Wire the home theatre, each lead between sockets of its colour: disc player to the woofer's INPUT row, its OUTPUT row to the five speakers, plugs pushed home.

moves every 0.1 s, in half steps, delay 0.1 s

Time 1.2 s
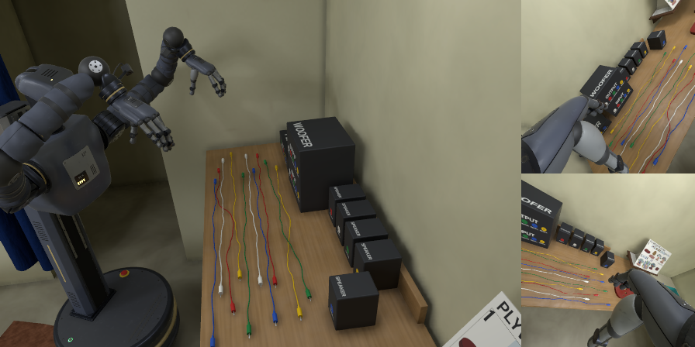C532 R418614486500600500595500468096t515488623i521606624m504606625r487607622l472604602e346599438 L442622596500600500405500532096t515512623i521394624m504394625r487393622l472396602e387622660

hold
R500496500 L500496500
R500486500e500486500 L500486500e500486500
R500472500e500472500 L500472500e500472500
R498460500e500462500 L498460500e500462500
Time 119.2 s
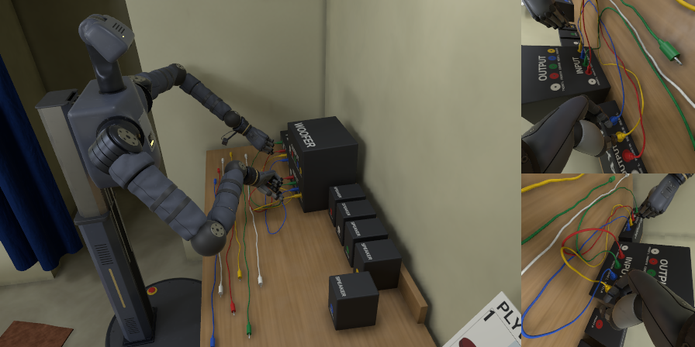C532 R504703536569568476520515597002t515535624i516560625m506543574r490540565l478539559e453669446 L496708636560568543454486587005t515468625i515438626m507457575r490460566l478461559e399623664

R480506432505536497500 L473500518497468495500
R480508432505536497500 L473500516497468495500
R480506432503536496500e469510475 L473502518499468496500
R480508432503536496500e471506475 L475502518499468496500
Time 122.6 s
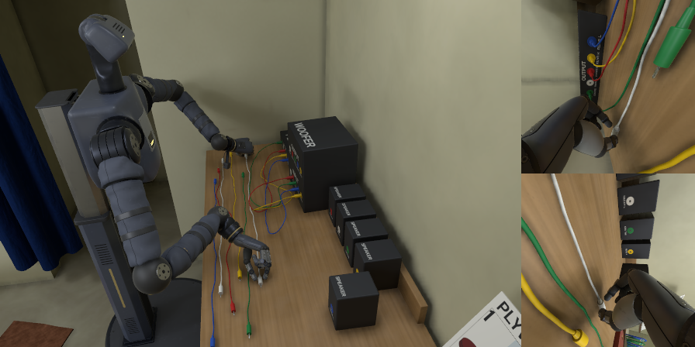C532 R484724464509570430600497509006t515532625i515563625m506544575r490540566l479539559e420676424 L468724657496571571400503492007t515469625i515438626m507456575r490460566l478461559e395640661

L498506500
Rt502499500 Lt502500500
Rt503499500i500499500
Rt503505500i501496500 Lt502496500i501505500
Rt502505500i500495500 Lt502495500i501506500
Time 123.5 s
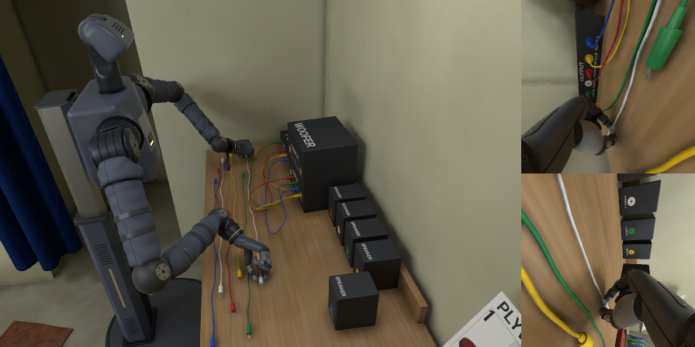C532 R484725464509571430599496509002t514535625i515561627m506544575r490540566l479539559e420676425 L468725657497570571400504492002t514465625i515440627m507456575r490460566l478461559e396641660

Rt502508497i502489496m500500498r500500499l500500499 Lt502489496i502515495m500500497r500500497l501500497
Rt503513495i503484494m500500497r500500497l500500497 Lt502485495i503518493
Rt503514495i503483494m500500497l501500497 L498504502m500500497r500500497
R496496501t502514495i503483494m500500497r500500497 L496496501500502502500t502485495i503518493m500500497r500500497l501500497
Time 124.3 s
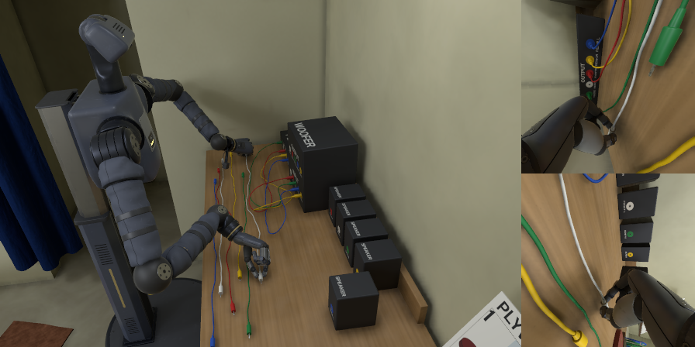C532 R484722467512570430599497514000t514537624i516559626m506544569r490540561l479540555e420676425 L468723657499570571400502497000t514464624i516442626m507456569r491460560l479461555e394638661

R498464579500468500500m500500497r500501498 L500478500503530505500t502492498m500500497r499499498l500499499
R498468591500466500500m500500497l500501499 L502478500505532505500m500499498
R497472595500466502500t502508498i501493498r499502499 L504478503505532505500r499498500l500499500
R497476597500466502500e530514541 L506478503505532507500
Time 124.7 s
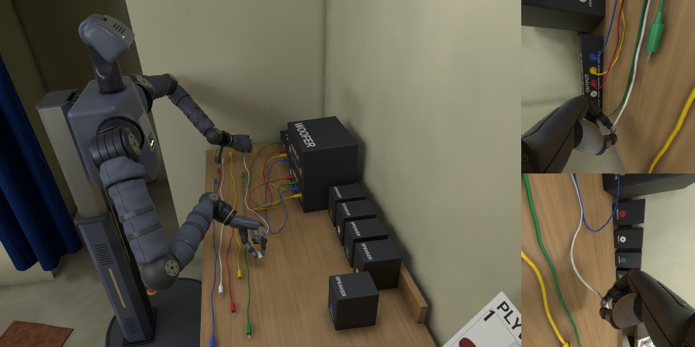C532 R484714483528570435593497537001t514535624i516558625m506544566r491541559l479540553e425677428 L469718657512568573402498519001t515465625i516442626m507456565r490459558l479460553e389632664

R497480599500464500500e532512543 L508478503505532507500
R499482599500464500500e529512545 L510480504503532507500
R499484597500466500500e527510549 L510482502503534505500
R501484597500466500500e529508549 L512484504505534505500
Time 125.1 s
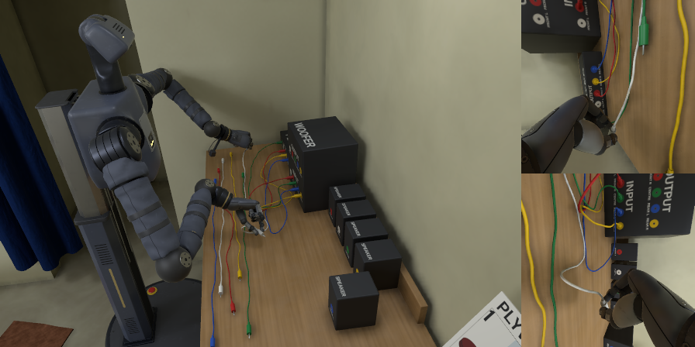C532 R484710505543570443580498560001t514535624i516559626m507544565r490542558l479541553e431680438 L471713657526566570409492541002t515465625i516443626m507455565r490458558l479459553e383626665

R501486597500466500500e529506549 L513486506505532507500t500490497i501508498
R501488599500466502500e531502549 L517486505503532507500
R503488600502464502500 L517488505505532505500
R503488598502464500500t501510497i501491497 L517492505505532505500
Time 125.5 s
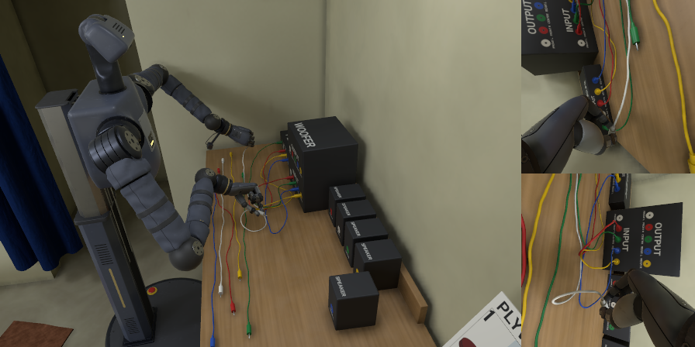C532 R484706527556570456563499578001t514535624i516559626m507544565r490542558l479541553e437681450 L474710658540565564423487562001t514465625i516442627m507455565r490458558l479459553e380622666

R503490596500466500500t501511497i501490497m500500499r500501499l500501499 L517494505505532507500
R505490598500466500500t502512496i502488496 L519494505503532507500
R507492596500466502500t502514496i502487496r500501498l500501499e537486550 L521496505503532507500
R507494582502470502500t503515495i503485495m500501499l500500499e534484542 L520498503503528505500
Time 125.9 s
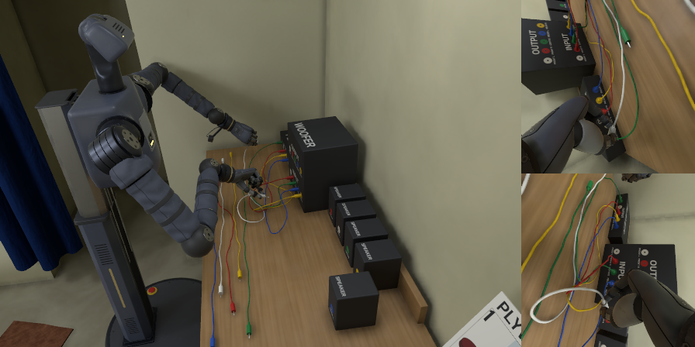C532 R486704549565570471541499591001t514536624i516558626m507544564r490543557l478541552e444681461 L479708659552565555440481578001t514465625i516442627m507455565r490458558l479459553e381620666

R506494568502474500500e525486534 L518498501504524503500
R507496562502476500500e521486532 L514498500504522503500
R509496574500472500500t502513496i501487495e526480541 L517496505505524505500
R513496587500468502500t503514495i501485494e531474549 L519498509505528505500e549468496
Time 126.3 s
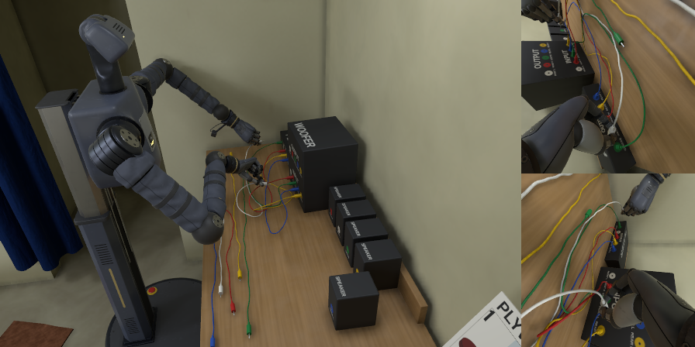C532 R487703566570570485521500598001t514536624i517558626m507545563r490543556l478542551e450677470 L483708659560565546457478587001t514465624i516442627m507455565r490458558l479459553e387616666

R518496590500466502500t503513496i501487496e533468550 L521502509505532507500t502491498i502510497e543482495
R524498583500466500500t503514495i502486495e534464544 L519508507505532509500t502492498
R527500561502468500500t503515495i502485495 L521504505505528507500
R526502539502474500500 L520502503503524505500e531502495
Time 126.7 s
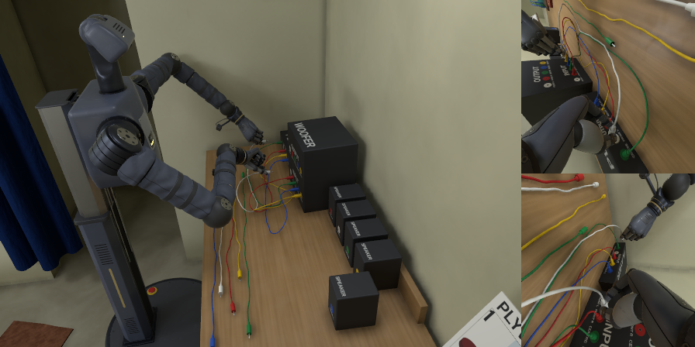C532 R491702585571570501497501600001t514536624i516558626m507545563r490543556l478542551e457671481 L487708660566567534479473594001t514465625i516442627m507455565r490458558l479459553e397611665

R518502517502484500500 L512500500504514503500i501509497e517506497
Rt502513496i502487495 L504500501
Rt502509497i501491497m500500499 L500498500500500500500
R500500498t502507498i501493498m500499500
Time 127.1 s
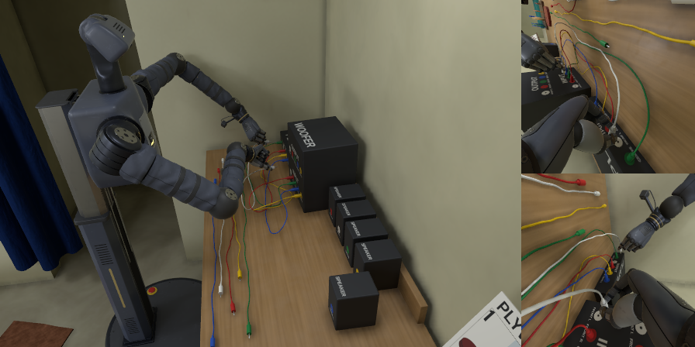C532 R495703591570571511484500599001t514536624i516558626m507545563r490543556l478542551e460666482 L490709660568567528490470595001t515465625i516442626m507455565r490458558l479459553e402611664

Rm500499501r500500501l501500501
Rm500499502
Rr500499501 L500500500
hold
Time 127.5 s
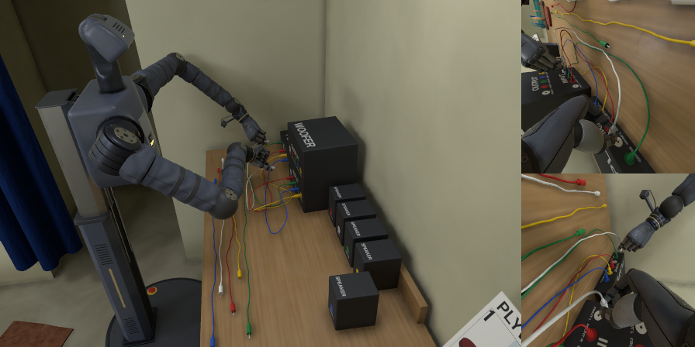C532 R495703591570571511484500599001t515536624i516559626m507544564r490543557l478542552e460666482 L490708660568568528490470595001t515465625i516442626m507455565r490458558l479459553e402611664

hold
hold
R513516506500498500500 L515516504
R526530512500496500500e501498508 L529532507500502500500e530536490
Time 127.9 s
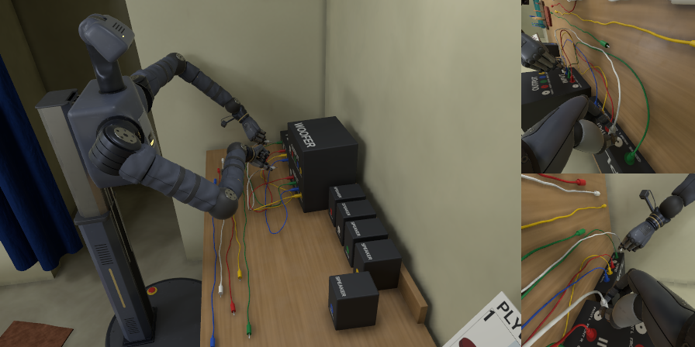C532 R495703591570570511484500599001t515536624i516559626m507544565r490542557l478541552e460666482 L491709660568568528490470595001t515465625i516442626m507455565r490458558l479459553e402611664

R534536513500494500500e504494515 L535540508500504500500e532546489
R537536510 L535536508e532544487
R533524507500498500500 L534524505e528534486
R527512506 L528514502e522530489
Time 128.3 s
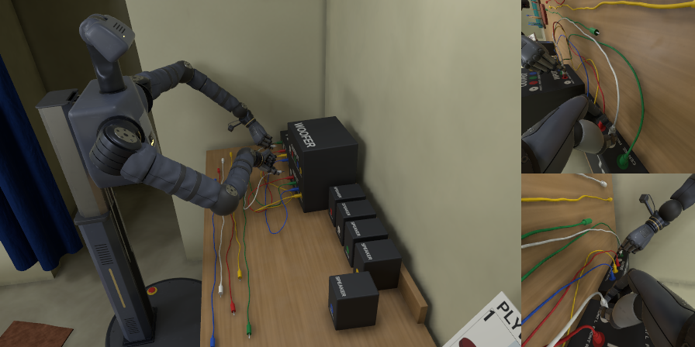C532 R502711593570571513481500598001t515536624i516559626m507544565r490542557l478541552e461665485 L498717662569568527492471595001t515465625i516442626m507455565r490458558l479459553e409620662

R524504504 L522506501e518514491
R518502503 L518500503e515510494
R514500502 L516498500e515504494
R512498502 L512500500e513502494
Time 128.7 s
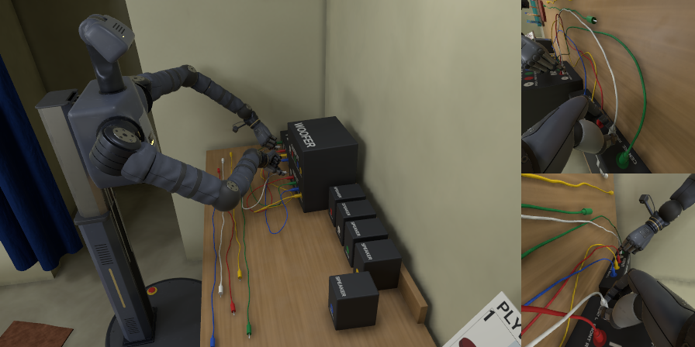C532 R507712594569571513481500598001t515536624i516559626m507544565r490542557l478541552e462663488 L503718663569568527492471595001t515465625i516442626m507455565r490458558l479459553e413624660

R510498502t500508498m500500501r500500501 L510498502t500491497e509502495
R508500499 L508498501
R506500501 L506500501
hold
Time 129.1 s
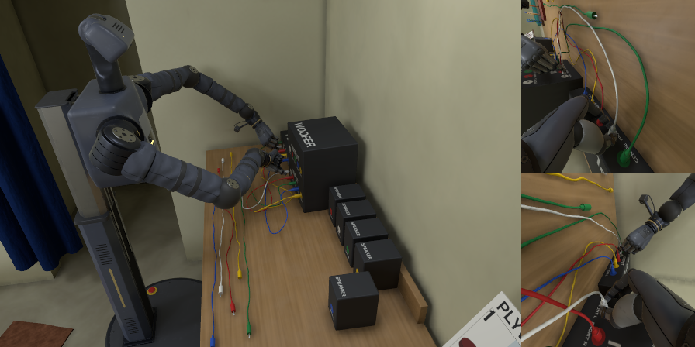C532 R509712595570571514481500598001t514536624i516559626m507544565r490542558l479541552e463662489 L505718663569567527492470595001t514464624i516442626m507455565r490458558l479459553e415624659

Rt500509497i501490497m500500499r500500499 Lt501490497i502511497r500499499
Rt500510496i502489496r500501499 Lt501489496i502512496m500500499r500499498l500499499
Rt501514495i503485494 Lt501485495i502516494
R502502498500498498500t502524490i505475489 L502498500t502475489i504526488r500500499
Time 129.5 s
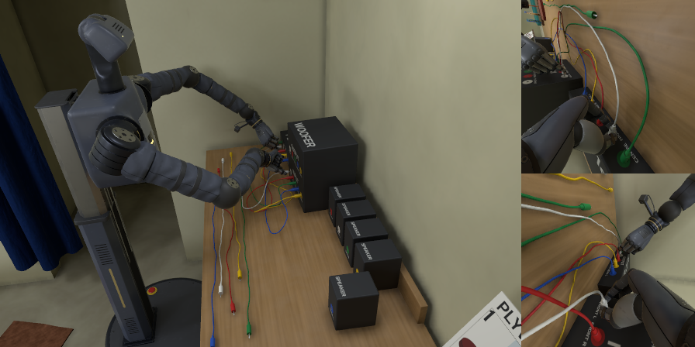C532 R509712595570571514481500598000t514536624i516558626m507544565r490543557l479541552e463662489 L505718663569567527492470595001t515464624i516442626m507455564r490457557l478459552e415624658

R503502496t503531486i505471485 L504498501500498500500t505464482i507536480
R505500497t503527488i505474488m500501499r500500499l500500499 Lt505462480i508537479
R506500499500498500500t504530486i506471485 L506500501m500500499l500500499
R508502499t504533484i506467483 L508500501r500499499
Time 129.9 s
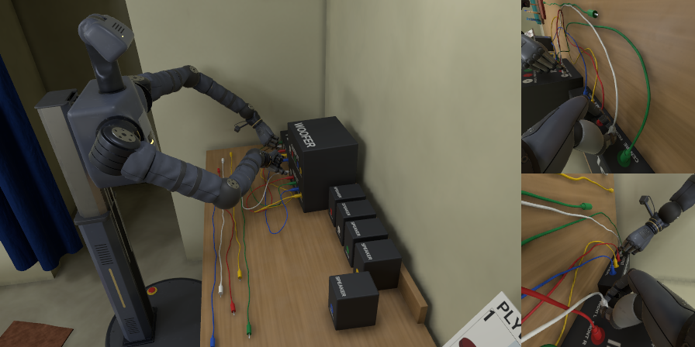C532 R509711594570570515480500598000t514537624i516558626m507545564r490543557l478542552e463662489 L505718663568568528491471595000t514463624i516443626m507455564r490457557l478459552e415624658

R512502500500498500500t505536481i507465480m500500499 L512500502500502500500
R519504497500494500500 L520500503500506500500
R525504496500492500500 L526500504500508500500
R529506496500492500500 L532498505500508498500
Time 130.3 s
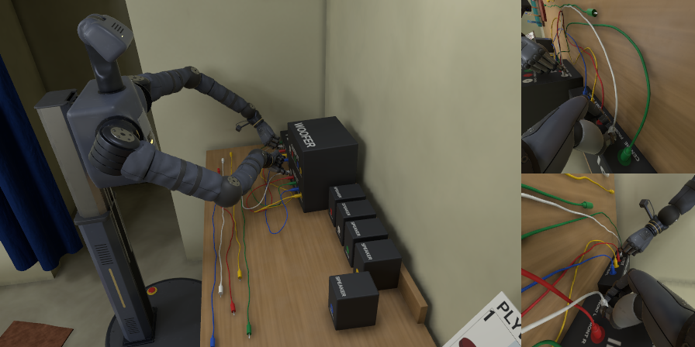C532 R511712594569570517476500597000t514537624i517558626m507545563r490543556l478541551e464660488 L507718663569568526494471595000t514463624i516443626m507455563r490457556l478459551e417625657

R535506495498492500500 L536498506500508498500
hold
R529506494t505535482i507463479 L528498504502502498500t505465482i508539478
R527508494
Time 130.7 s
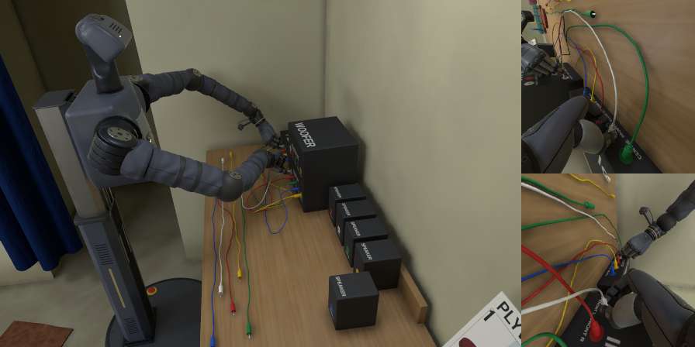C532 R512712595568570520472500596000t516538623i517559626m507545563r490543556l478541551e467656489 L508718664570568522498471596000t515461623i516441626m507455563r490457556l478459551e420627655

hold
hold
Rt504533483
hold
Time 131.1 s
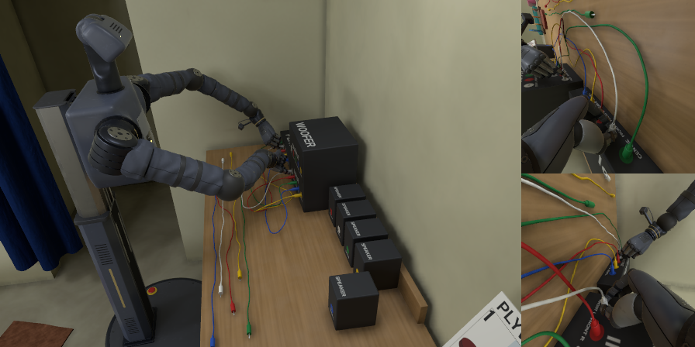C532 R513712595568570521471500596000t516539623i516560626m507545563r490543556l478541551e467655489 L508718664570568522499470595000t516461623i516441627m507455563r490457556l478459551e420627655

hold
hold
R511506496500508500500 L514500500
R506506499498512498500 L500500500
R510504500486506496500 L500500500
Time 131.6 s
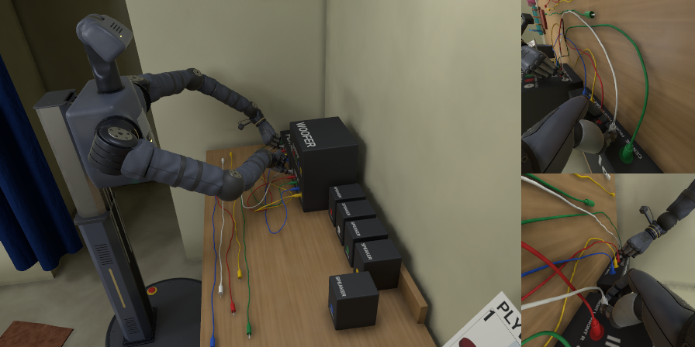C532 R513712595569570520473499596000t515540623i516560626m507545563r490543556l478541551e467656489 L508718664570568522499470595000t516461623i516441627m507455563r490457556l478459551e420627656

R516502499472500496500
R521502497466498497500 L506500499
R521502497470500497500 L506500501
R519502493492500499500
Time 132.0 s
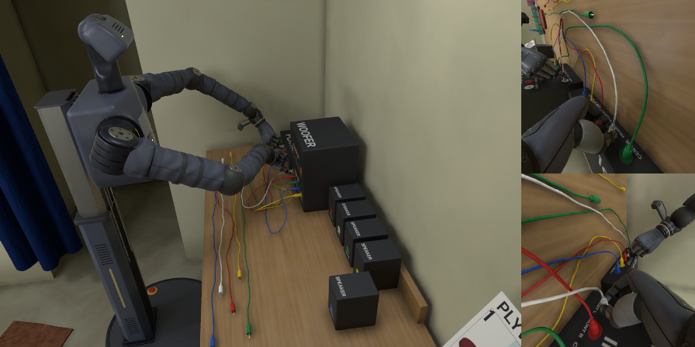C532 R514712595570570508474515595000t515540623i516560626m507545563r490543556l478541551e467653495 L508718664570567522498470595000t515462624i516441627m507455563r490457556l478459551e419626656

R518504489516502500500
R516504486530502503500
R516506486530502503500
R516506488518504501500 L504500499
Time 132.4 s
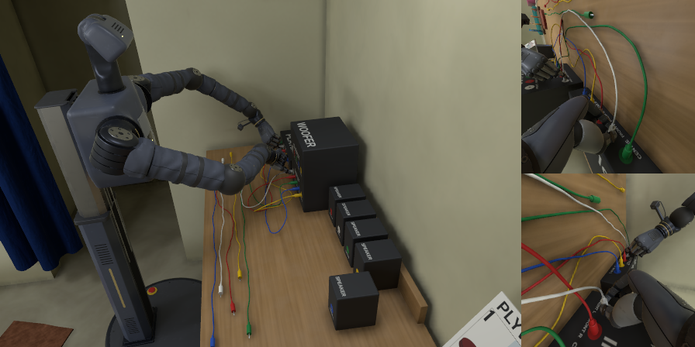C532 R514712595570570513473508596000t516540623i516560626m507545563r490543556l478541551e467654493 L508718664570567522498470595000t515461623i516441627m507455563r490457556l478459551e419626656

hold
hold
R507502495 L502500500
R502500498 L500500500
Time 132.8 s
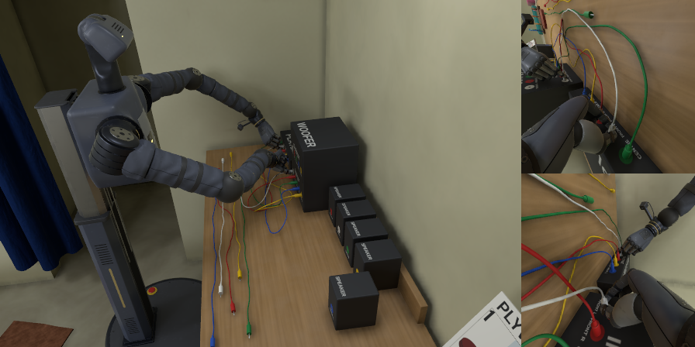C532 R514712595569570519474500597000t516540623i516560626m507545563r490543556l478541551e466657490 L508718664570567522498470595000t515461623i516441627m507455563r490457556l478459551e419626656

R498502500500500500500
R496500499t503525488i506469485 Lt504473488i506531485
Rt501509497i502489497 L500498500t501491497i502511497
Rt501500500i500501500 Lt500501500i500499500
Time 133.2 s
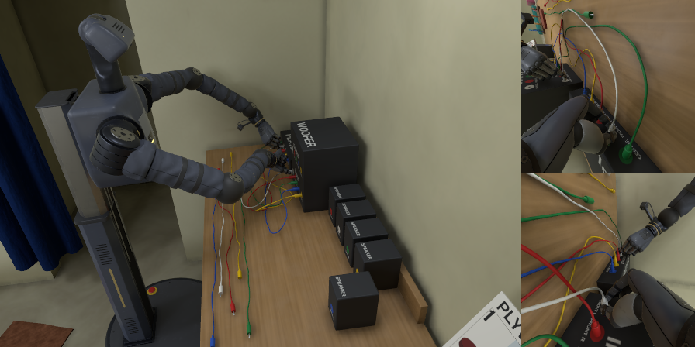C532 R514712595570569518474500597000t515539623i516560626m507545563r490543556l478541551e465658489 L508718664570567522498470595000t515462624i516441627m507455563r490457556l478459551e418626657

Rt501499500i500502500 Lt500502500i500498500
Rt501498500i500503500 L500500500t500503500i499497500
Rt501497499i500504499 Lt500504499i499497499
Rt500492500i499505499m500498503r500499502l500499501 Lt500508500i499494498m500500502r500502503l501501504
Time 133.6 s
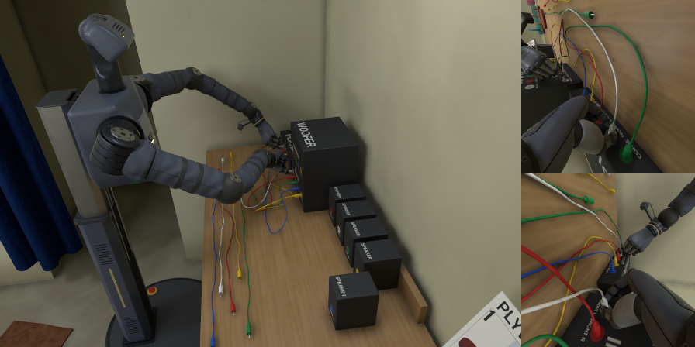C532 R513712595570569518474500597002t515536624i516563626m507545563r490543556l478541551e465658489 L508717664570567523498470595003t515464624i516438627m507455563r490457556l478459551e418626657

Ri499503499m500498505r500498507l501498505 Lt500506501i500496499m500501507r500501503l500501503
Ri499501500m500499508r500498506l500499504 Li500498500m500501505r500502506l501502506
Ri500499500l500499503 Li500501500m500503505r500501503l500500503
R498498500r500500502l500500502 L498498500m499501504l500500503
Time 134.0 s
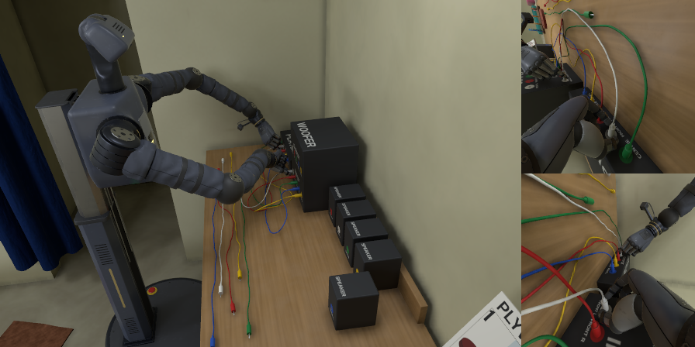C532 R513712595570569518474500597011t515529624i515567625m507543568r490541562l479540555e465658489 L508718664570567523498470595012t515471624i515433626m507456568r490458560l478460555e418626657

R494488497m499500502r500500502 L494488497r500500502l500500502
R491476495m499500502r500500502l500500502 L488478496i500501500
R487470492i500499500m500500502r500500502 L490480496m500499502r500500502
R487472492m500500502l500500502 Lr500500502l501500501
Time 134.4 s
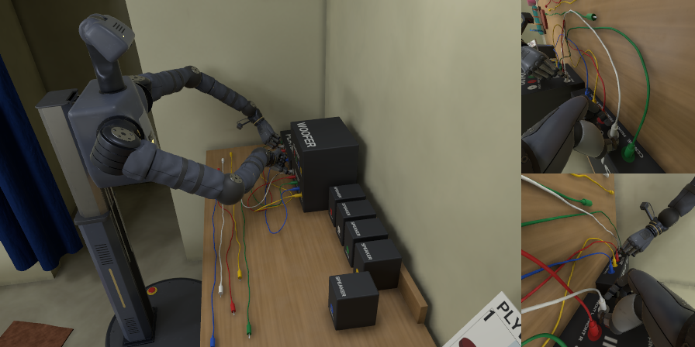C532 R512709595570570518474500597011t515529624i515566626m506543572r490540564l478540557e466658488 L507715663570567523498470595011t515471625i515434626m506458572r490459563l478460558e416624658

R493482495 Lm500499502
Rl501500501 Lr500500502
Lr500501501
hold
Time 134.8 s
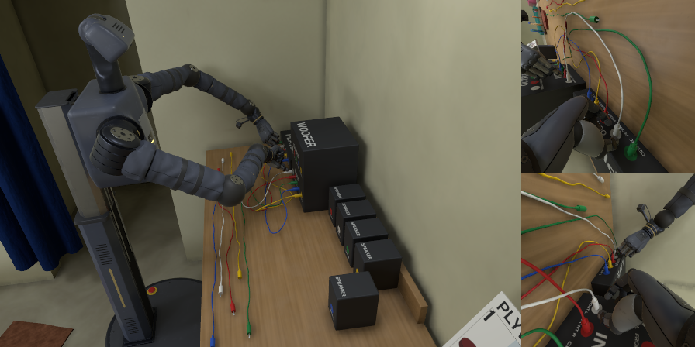C532 R510705593569570518474500597011t515529624i515566626m506543574r490540566l478540559e467657485 L506714663570567523498470595011t515471625i515434626m506457574r490459565l479460559e416623658

R500500500500502500500
R500508502500506500500
R497514506500510502500
R495516505500514502500
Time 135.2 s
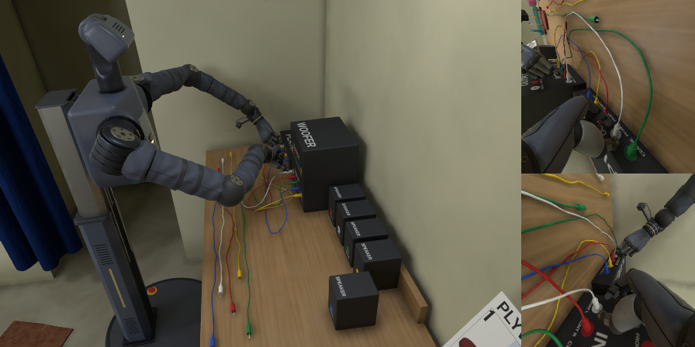C532 R511706594570569517476500597011t515529624i515566626m506543574r490540566l479540559e466658486 L506714663570567523498470595011t515471625i515434626m506457574r490460566l479460559e416623658

R497516506500514502500
R497518506500514502500e485514518
R497516504500514500500e491508517
R497516504e496502512
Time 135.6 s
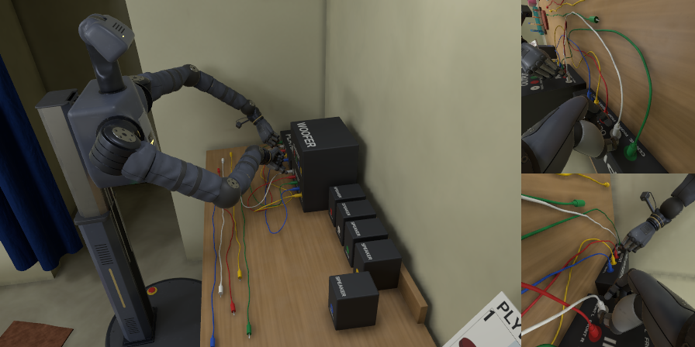C532 R510710595570571510486500599011t515529624i515566626m506543574r490540566l479540559e462662490 L506714663570567523498470595011t515471625i515434626m506457574r490460566l479460559e416623658

R499514504e501496508
hold
L500500500
hold
